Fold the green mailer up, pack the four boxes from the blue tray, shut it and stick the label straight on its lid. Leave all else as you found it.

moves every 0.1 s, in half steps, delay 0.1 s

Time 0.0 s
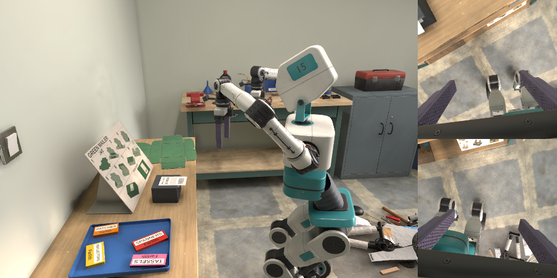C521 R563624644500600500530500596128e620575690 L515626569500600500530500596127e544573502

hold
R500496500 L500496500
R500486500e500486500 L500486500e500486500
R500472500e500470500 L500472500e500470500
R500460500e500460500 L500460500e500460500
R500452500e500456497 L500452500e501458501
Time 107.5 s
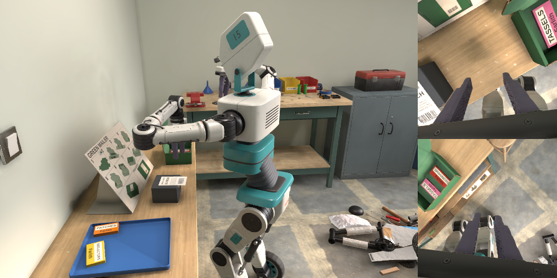C521 R518598679486599496576514563028e588570704 L460646575499600501537499593062e439594507

L477496391496518499500
L476496389496518499500
L476496389499518499500
L477498391499518499500
L477498391497518500500
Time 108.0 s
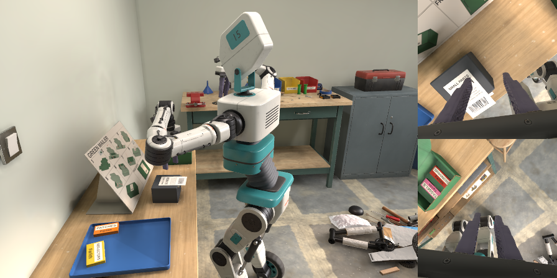C521 R518598679486599496576514563028e588570704 L453645546500600501552499586062e457594474

L476498389497516500500
L476498389499516501500
L476500392499518501500e598496454
L476502392497518500500e586502467
L474502391497518500500
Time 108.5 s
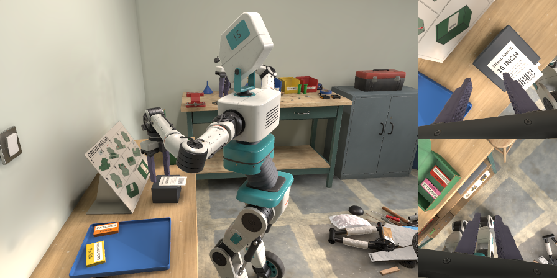C521 R519598679486599496576514563028e588570704 L447644516500600501565499576062e486592455

L474502391497518500500
L473504392499518501500
L469508394499518501500e541502494
L461510397497518500500e520506496
L448514402497518500504
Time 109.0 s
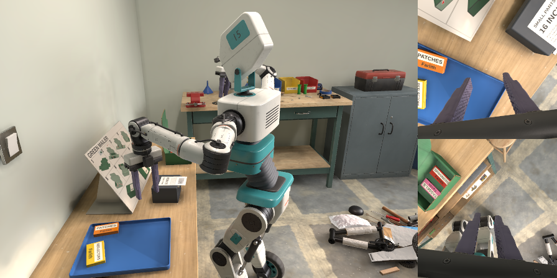C521 R519598679486599496576514563028e588570704 L439646486500600501577499564062e504591451

L438518407497518500500
L433520413499518501507
L429522417499518501500
L424522420499518501503
L421524421496518502500
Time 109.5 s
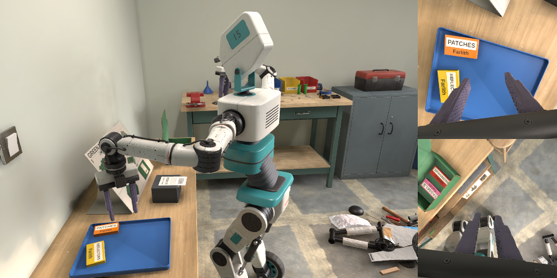C521 R519598679486599496576514563028e588570704 L422651462501600502587498550072e497591452

L422524422497518503503
L422524422497518503500
L439518440497514503500
L467510473
hold
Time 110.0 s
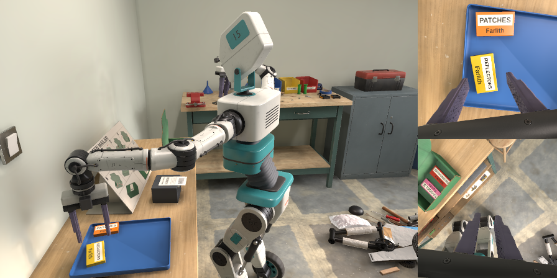C521 R518598679486599496576514563028e588570704 L404656443501600502593499536075e478592459

hold
hold
hold
hold
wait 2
L502540491499500499494
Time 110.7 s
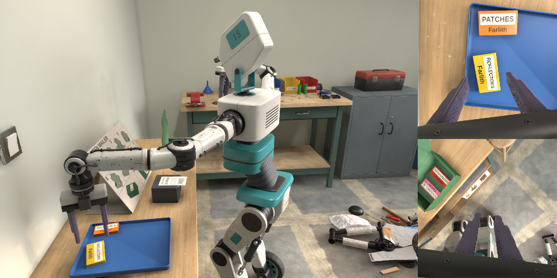C521 R519598679486599496576514563028e588570704 L404656443500600500593500536075e477592459

L505578483
L504578487
L501554493501502501500
L500526500
hold
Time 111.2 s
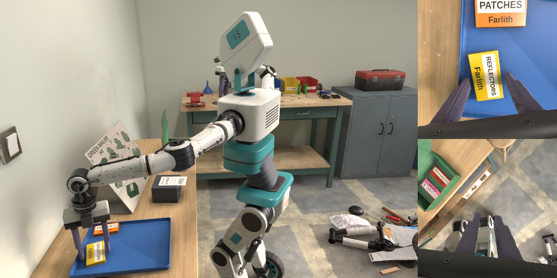C521 R518598679486599496576514563028e588570704 L404671440500600500593500536069e476593460

L500500500
L500500500500500500460
L500500500500500500460
L500500500500500500490
L500500500500500500490
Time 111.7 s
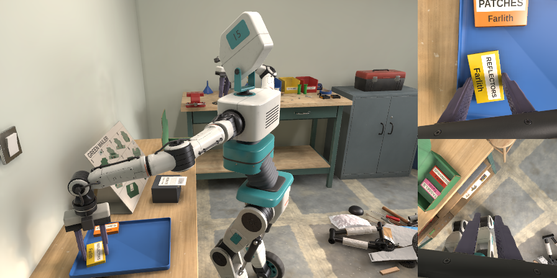C521 R519598679486599496576514563028e588570704 L404672440500600500593500536054e476593460

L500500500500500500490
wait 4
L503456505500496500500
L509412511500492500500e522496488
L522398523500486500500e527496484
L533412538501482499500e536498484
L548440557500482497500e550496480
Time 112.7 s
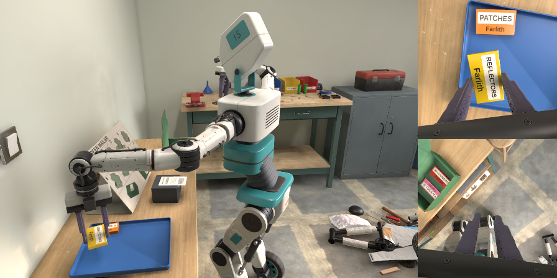C521 R519598679486599496576514563028e588570704 L407655444499600500590501543054e481592457

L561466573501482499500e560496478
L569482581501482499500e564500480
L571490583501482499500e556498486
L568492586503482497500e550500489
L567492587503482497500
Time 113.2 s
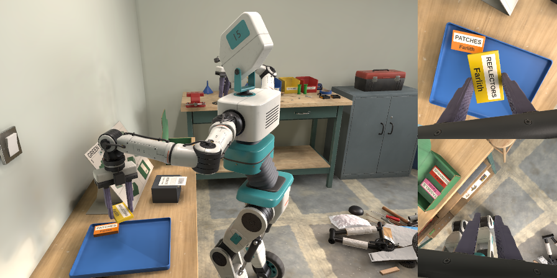C521 R519598679486599496576514563028e588570704 L424647464499600499582502557056e497592452

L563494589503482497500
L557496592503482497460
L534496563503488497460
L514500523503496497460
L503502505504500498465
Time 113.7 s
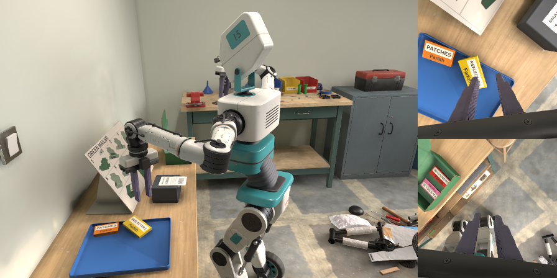C521 R519598679486599496576514563028e588570704 L437645484499600499573501568023e504591451

hold
L500500500500500500532
L496512483504496501500
L488528457513492501540
L483540441520488502540
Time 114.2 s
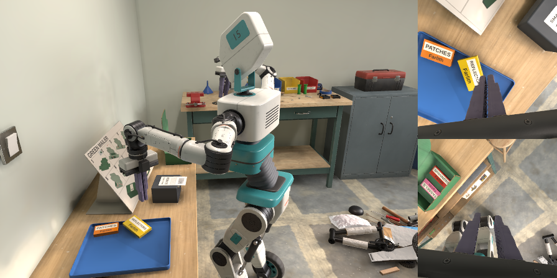C521 R518598679486599496576514563028e588570704 L437647481499600503572499570014e505591450

L481544443521486500540
L485556460516490501523
L491574484507496501500e504512498
L496576499501498501500e501512499
L496560507
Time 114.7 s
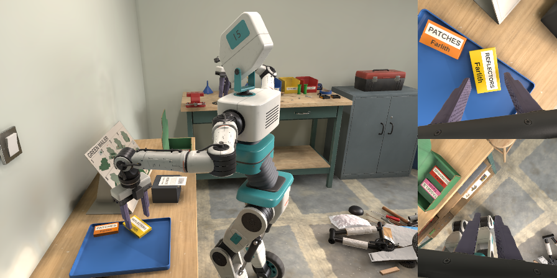C521 R519598679486599496576514563028e588570704 L433664471499599517566488574066e509593450

L499536507
hold
hold
L501500499499500501460
L500500500500500500460
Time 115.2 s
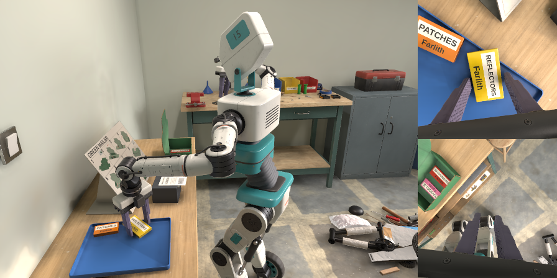C521 R519598679486599496576514563028e588570704 L433670472498599516566489575066e508594450

L500500500500500500460
hold
hold
L500500500500500500460
L500500500500500500490
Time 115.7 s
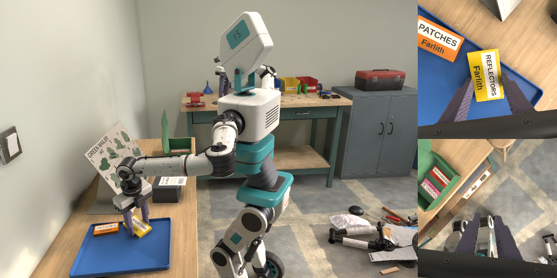C521 R519598679486599496576514563028e588570704 L433670472498599516566489575054e508594450

L500500500500500500490
L500500500500500500490
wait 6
L500498500
L501498499
hold
hold
L499492501
L502454507500498500500
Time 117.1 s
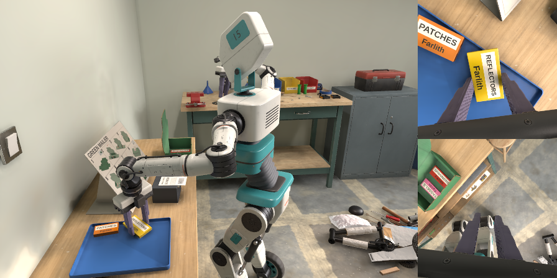C521 R518598679486599496576514563028e588570704 L433670472498599516566489575054e508594450

L505414515499494499500
L510402531499490499500e506498500
L515414552499488499500
L521442575498486496500
L526470596498486496500
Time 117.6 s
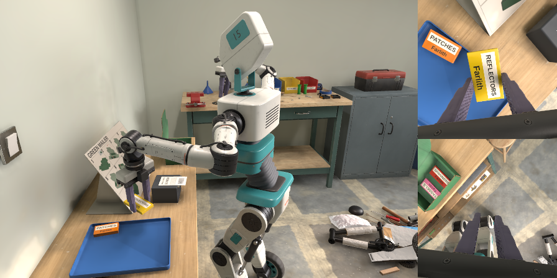C521 R519598679486599496576514563028e588570704 L436649480497599514559491580054e510592450

L528486606499486499500e476500503
L528490606499486499500e469506502
L528492606500486497500
L528494606500488497500
L530496607500488497500
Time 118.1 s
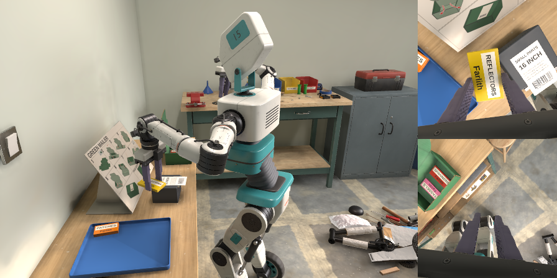C521 R519598679486599496576514563028e588570704 L444645509497599510548492588054e502592451

L530496607500486497500
L530498607500486497500
L528500606500488497500
L528502606500488497500
L528502606500486497500
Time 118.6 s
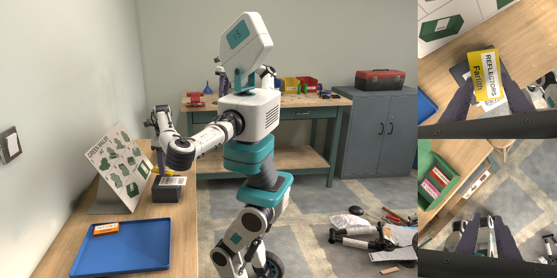C521 R519598679486599496576513563028e588570704 L452645538497600508536494593054e476592459

Re500500500 L528504606499486499500e389506596
L528504606499486499500
L528504606499486499500
L528506606501486499500
L527504608501486499500
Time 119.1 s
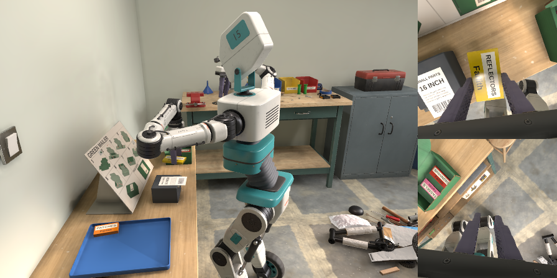C521 R518598679486599496576513563028e588570704 L460646567498600504524496597054e447594488

L524504608499486499500
L518504608499486499500e471492622
L510502609501486499500
L502500609501486499500
L494502608499488499500
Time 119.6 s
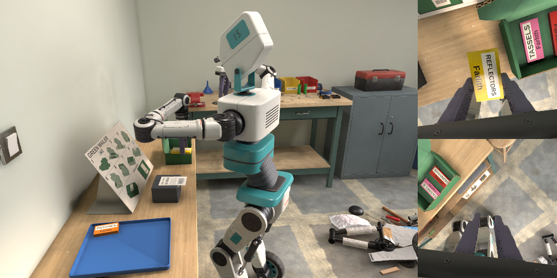C521 R519598679486599496576513563028e588570704 L465647596499600502511498599054e436593524

L483502609499488499500
L473504605500486500500
L465518595500486500500
L462538581500488500500
L471570550
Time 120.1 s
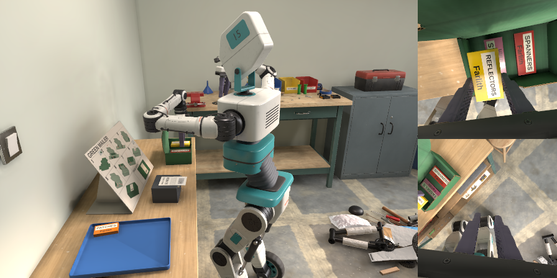C521 R519598679486599496576513563028e588570704 L460650624500600499498501600054e440593551

L487594518
L496584502e500540492
L497558497e498520490
L499530499e500512497
hold
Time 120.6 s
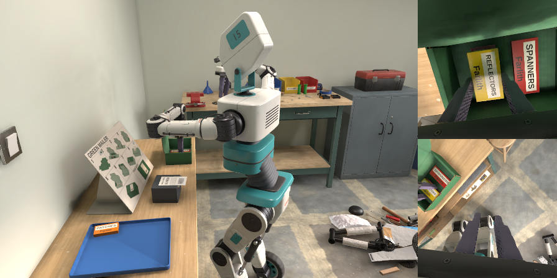C521 R519598679486599496576514563028e588570704 L458669628500600500496500600054e441601555

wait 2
L499500499500500500513
hold
L500500500
hold
L500492500
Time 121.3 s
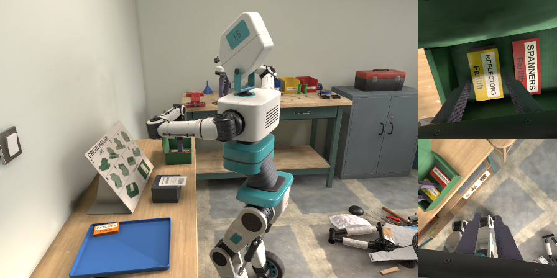C521 R519598679486599496576514563028e588570704 L457669628500600500496500600067e441602555

L500454500
L500414497
L506404478
L513418455500498500500
L519448425e483474441
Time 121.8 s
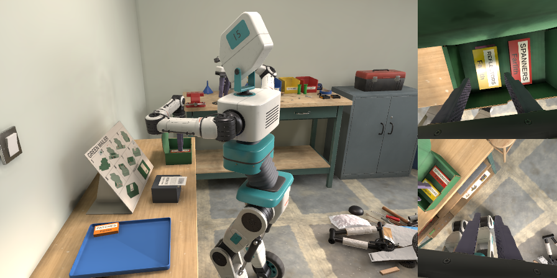C521 R519598679486599496576514563028e588570704 L458654626500600500497500600067e440596554

L522476404499496499500e480488417
L518494393e484498407
L513500390499496499500
L507500391
L503500389499496499500
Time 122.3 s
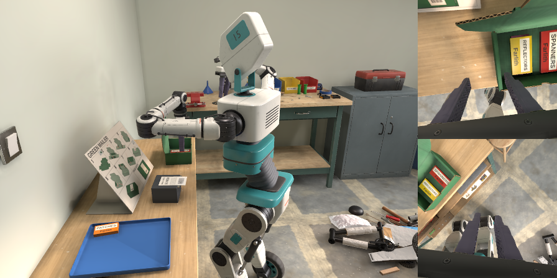C521 R518598679486599496576514563028e588570704 L462647601499600501493499600067e436592531

L494500390
L486498390497498497500
L482496392497496497500
L479496392
L476496392497498500500
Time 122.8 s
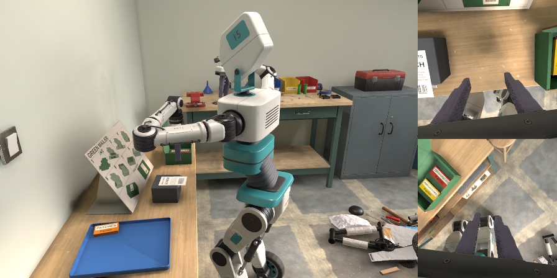C521 R518598679486599496576514563028e588570704 L460646571500600501490499600067e441594499

L476498392497496500500
L477496394
L476496392499496499500
L476498392
L477498394497496500500
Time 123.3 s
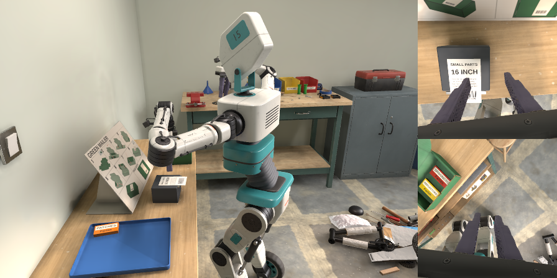C521 R518598679486599496576514563028e588570704 L453645542500600501487499599067e463593469

L477498394
L476498392499496501500e597496455
L476500392e589502467
L476502395497498500500
L476504395497496500500
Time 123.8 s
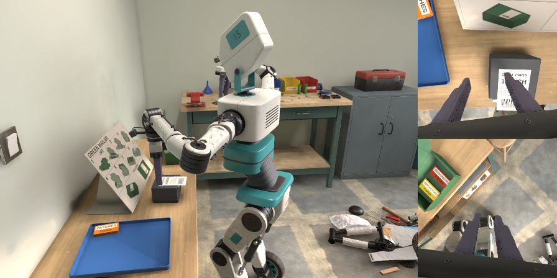C521 R519598679486599496576514563028e588570704 L446644513500600501484499599067e491592453

L472506394
L461508400499496501500e531498496
L446512408e500506500
L427520426497496500500
L413524444497496500500
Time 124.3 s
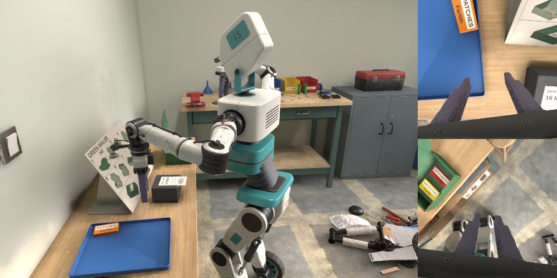C521 R519598679486599496576514563028e588570704 L436646485500600501481499598067e502592451

L403528461
L397530471499498501500
L394530477499496501500
L401528481497496503500
L436518491497498503500
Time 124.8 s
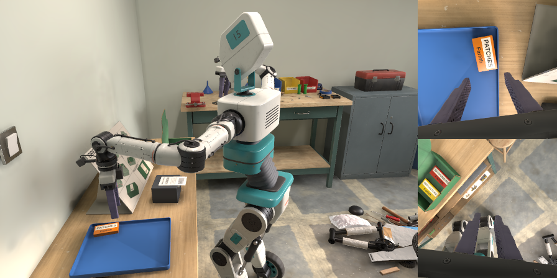C521 R519598679486599496576514563028e588570704 L411654473501600501478499598067e483592456

hold
hold
hold
hold
hold
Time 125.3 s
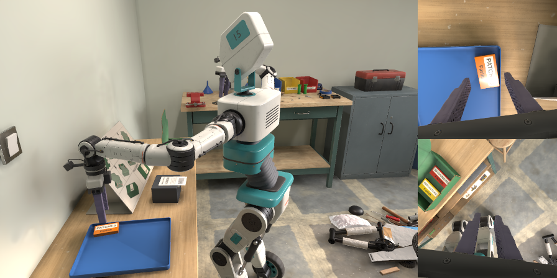C521 R519598679486599496576514563028e588570704 L403656472500600500477500597067e477593459

L499500501
hold
hold
L499502501
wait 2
L500518500500500500470
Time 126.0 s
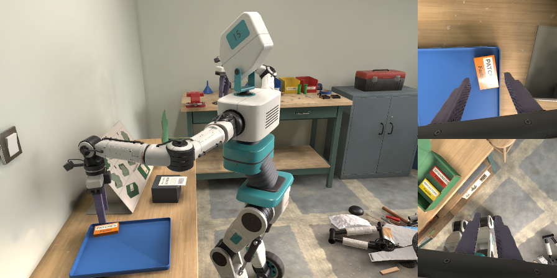C521 R519598679486599496576514563028e588570704 L402656472500600500477500597067e476593459

L499536501500498500460
L499544501500498500460
L500544503500498500460
L500544500500498500469
L501540499
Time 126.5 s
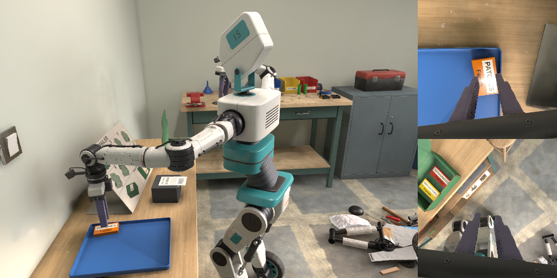C521 R518598679486599496576514563028e588570704 L402665473500600500476500597027e476593460

L502524491
L506508481
L508508470
L507508471
L507508474
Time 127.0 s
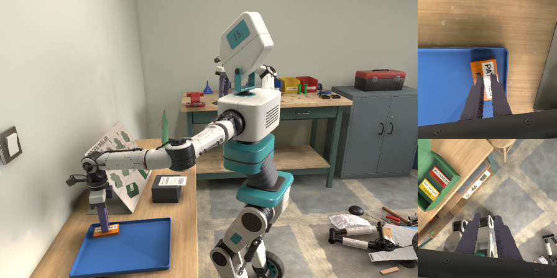C521 R519598679486599496576514563028e588570704 L403669470500600500475500597013e477593459

L507506474500500500528
L505490483
L501472496499500499540
L499458504500500500540
L499458504500500500540
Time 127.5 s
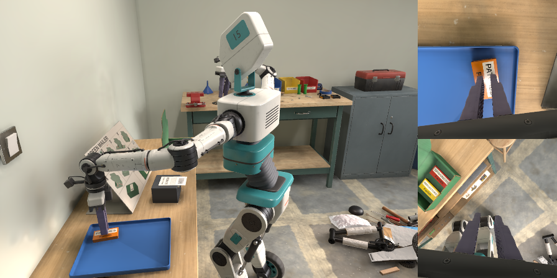C521 R518598678486599496576514563028e588570704 L404667465500600500475500597013e479592458

L500474500500500500540
L500492500500500500520
hold
hold
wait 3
L501526496500500500495
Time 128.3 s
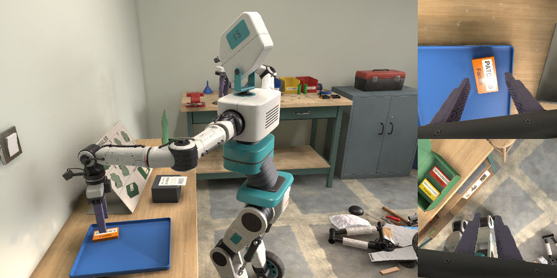C521 R518598679486599496576514563028e588570704 L404661466500600500475500597069e479592458

L502550491
L503552494
L501540499
L500522500
hold
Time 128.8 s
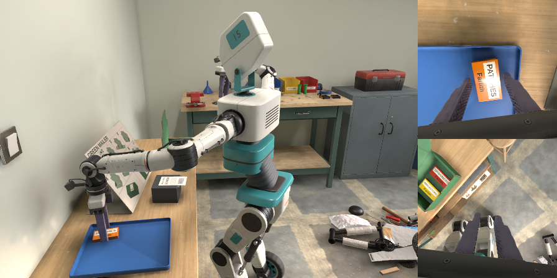C521 R518598679486599496576514563028e588570704 L404671465500600500475500597064e479592458

hold
L500500500500500500460
L500500500500500500460
L500500500500500500460
L500500500500500500490
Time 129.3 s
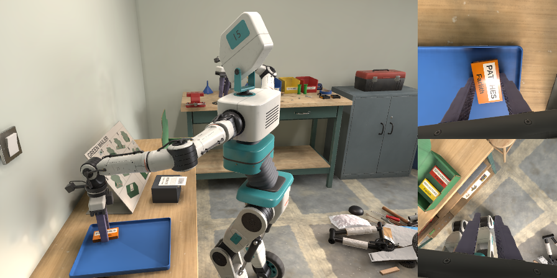C521 R519598679486599496576514563028e588570704 L404672465500600500475500597048e478592458

L500500500500500500490
L500500500500500500490
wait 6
L501500499
hold
hold
hold
L506454503
L515410508500502500500e518498489
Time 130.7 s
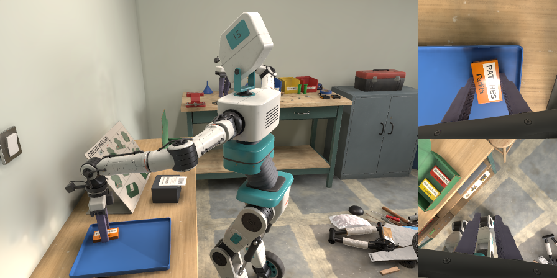C521 R518598679486599496576514563028e588570704 L405671464500600500476500597047e479592458

L530398514e528502487
L545412522500504500500
L568438532
L587464544500502497500
L595480550500504497500
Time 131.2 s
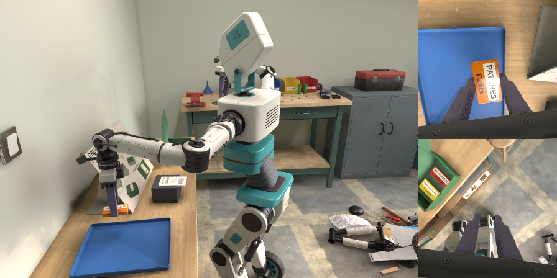C521 R518598679486599496576514563028e588570704 L417649470499600499478500597047e489591454

L592486556503504497500e564502485
L583490569503502497500e545504492
L571492583503504497500e525502496
L554494592e497504500
L541494601503502497500e472502504
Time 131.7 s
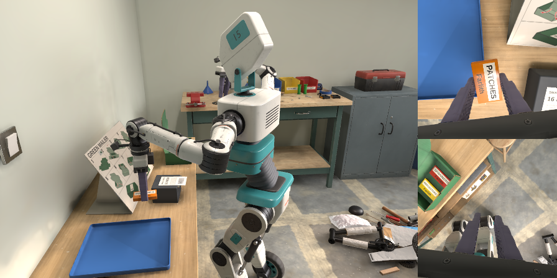C521 R519598679486599496576514563028e588570704 L439645489499600499481501598047e503591451

L531498606503504497500e448502510
L526498609501504499500e433504515
L523498609
L524500608501504499500
L524502608
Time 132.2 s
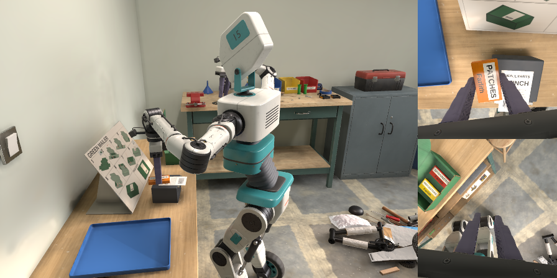C521 R519598679486599496576514563028e588570704 L447644517499600499483501599047e489592454

L524502608
L524502608503504500500
L523504606
Re500500500 L523504606501504499500e406504590
L523504606e412500601
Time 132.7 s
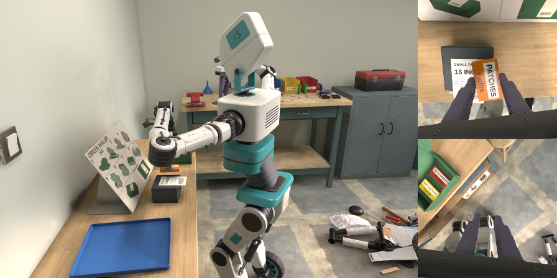C521 R519598679486599496576513563028e588570704 L454645546500600499486501599047e461594471

L523504606503502500500
L524506605503504500500
L524506605
L523504606
L517504607501504501500
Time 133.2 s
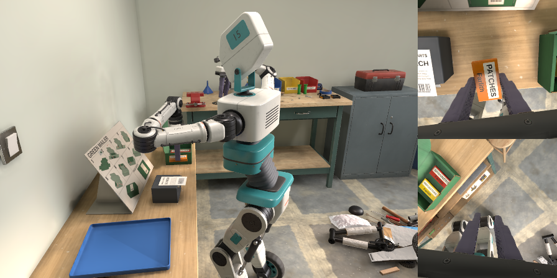C521 R518598679486599496576513563028e588570704 L461646575500600499489501599047e440594502

L511504607
L506502607503504500500e491494605
L497500608e501490598
L492500608503504500500
L490500610
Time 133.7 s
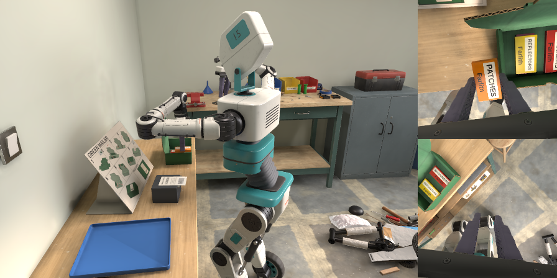C521 R519598679486599496576513563028e588570704 L463647605500600499492501600047e436593534

L489500608
L487500607501504501500
L482500607
L474504603504504501500
L464520594
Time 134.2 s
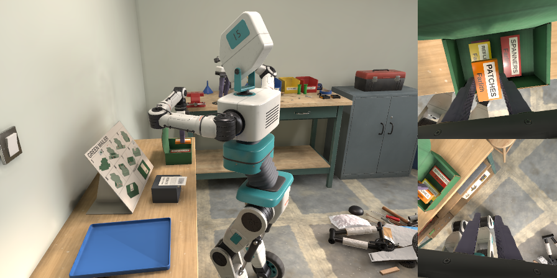C521 R519598679486599496576513563028e588570704 L460647634501600498495502600047e443592560

L462540578503502503500
L474572547501502501500
L485592516e506538508
L492582500
L496556499
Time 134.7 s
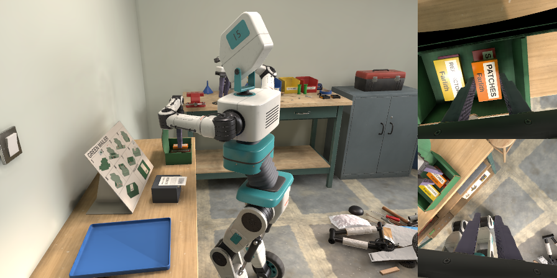C521 R519598679486599496576514563028e588570704 L454664648500600499496501600047e451597574

L499528499
hold
hold
hold
L499512499500500500513
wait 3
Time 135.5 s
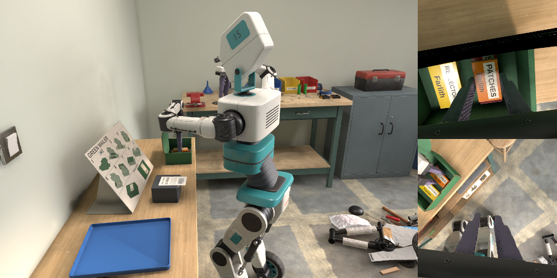C521 R519598678486599496576514563028e588570704 L454668648500600500496500600047e451601573

hold
L500500500
L500490500
L499454501
L501416499500502500500
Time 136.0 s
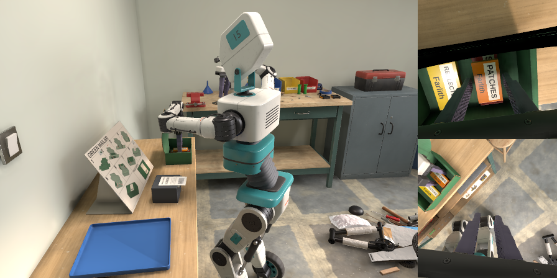C521 R519598679486599496576514563028e588570704 L454669648500600500496500600060e451601573

L511402488500506500500
L521408473500510500500
L537430453500518500500e478464467
L547450432499526499495e472474451
L545462417499530499500e470480444
